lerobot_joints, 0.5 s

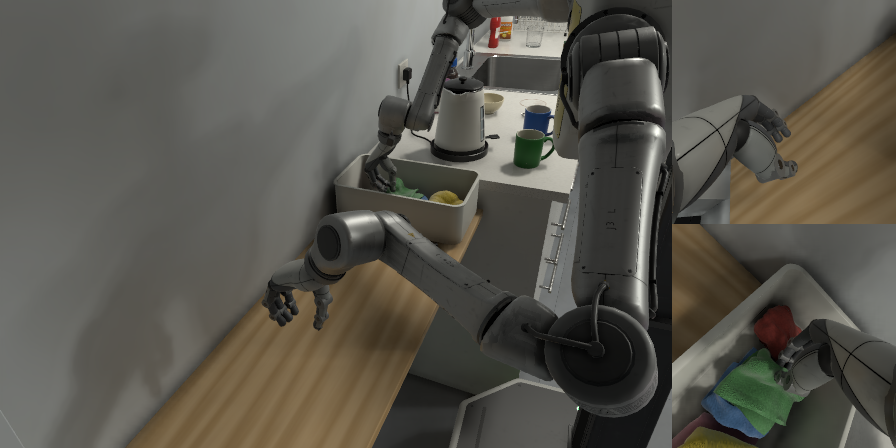R joints 70 54 -115 106 47 -45 89, 541 -254 82, -42 -5 -90, 91 1 -42, 2, tips 18 44 132, 24 62 134, 6 62 134, -11 59 132. L joints -10 57 -8 127 37 -61 27, 481 429 203, 0 0 -100, -99 14 0, 40, tips 14 -23 134, 25 -78 136, 7 -79 135, -11 -79 131. Torso joints 923. Camera 139 1014 818, 35 -77 -54, -92 -38 -6
{"right_j1.pos": 69.7, "right_j2.pos": 54.2, "right_j3.pos": -115.0, "right_j4.pos": 105.9, "right_j5.pos": 47.3, "right_j6.pos": -44.8, "right_j7.pos": 88.7, "right_grip.pos": 2, "right_thumb_x.pos": 17.6, "right_thumb_y.pos": 43.9, "right_thumb_z.pos": 132.2, "right_index_x.pos": 24.4, "right_index_y.pos": 61.8, "right_index_z.pos": 134.4, "right_middle_x.pos": 6.3, "right_middle_y.pos": 62.1, "right_middle_z.pos": 134.3, "right_ring_x.pos": -11.4, "right_ring_y.pos": 58.9, "right_ring_z.pos": 131.7, "left_j1.pos": -10.0, "left_j2.pos": 57.2, "left_j3.pos": -8.4, "left_j4.pos": 126.8, "left_j5.pos": 37.1, "left_j6.pos": -61.2, "left_j7.pos": 27.5, "left_grip.pos": 38, "left_thumb_x.pos": 14.0, "left_thumb_y.pos": -22.7, "left_thumb_z.pos": 134.1, "left_index_x.pos": 25.2, "left_index_y.pos": -78.5, "left_index_z.pos": 135.6, "left_middle_x.pos": 6.8, "left_middle_y.pos": -78.7, "left_middle_z.pos": 135.2, "left_ring_x.pos": -11.3, "left_ring_y.pos": -79.2, "left_ring_z.pos": 131.2, "t1.pos": 923.4}

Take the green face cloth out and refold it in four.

{"right_j1.pos": 72.2, "right_j2.pos": 56.4, "right_j3.pos": -115.6, "right_j4.pos": 110.2, "right_j5.pos": 47.7, "right_j6.pos": -46.3, "right_j7.pos": 89.7, "right_grip.pos": 0, "right_thumb_x.pos": 18.6, "right_thumb_y.pos": 57.9, "right_thumb_z.pos": 127.3, "right_index_x.pos": 23.2, "right_index_y.pos": 52.5, "right_index_z.pos": 131.4, "right_middle_x.pos": 6.3, "right_middle_y.pos": 57.6, "right_middle_z.pos": 133.0, "right_ring_x.pos": -11.4, "right_ring_y.pos": 57.9, "right_ring_z.pos": 131.7, "left_j1.pos": -10.0, "left_j2.pos": 57.1, "left_j3.pos": -8.4, "left_j4.pos": 126.7, "left_j5.pos": 37.1, "left_j6.pos": -61.2, "left_j7.pos": 27.4, "left_grip.pos": 39, "left_thumb_x.pos": 13.6, "left_thumb_y.pos": -22.5, "left_thumb_z.pos": 134.1, "left_index_x.pos": 25.2, "left_index_y.pos": -78.5, "left_index_z.pos": 135.6, "left_middle_x.pos": 6.8, "left_middle_y.pos": -78.7, "left_middle_z.pos": 135.1, "left_ring_x.pos": -11.3, "left_ring_y.pos": -79.3, "left_ring_z.pos": 131.2, "t1.pos": 923.9}
